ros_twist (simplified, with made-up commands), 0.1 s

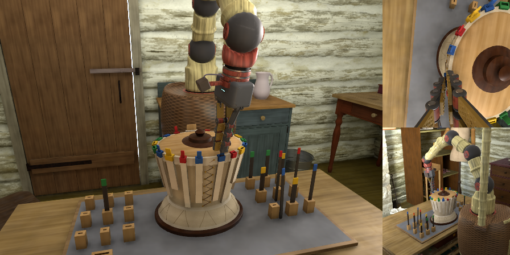R 621 -274 293, -17 -2 -98, -98 8 17, 2. Base. Camera 1141 -642 551, -84 44 -32, 47 88 0

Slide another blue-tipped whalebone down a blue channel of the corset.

twist: {linear: {x: -0.001, y: 0.000, z: -0.009}, angular: {x: 0.00, y: 0.00, z: 0.00}}
gripper: {position: 0.000}
cmd_vel: {linear: {x: 0.000, y: 0.000}, angular: {z: 0.00}}
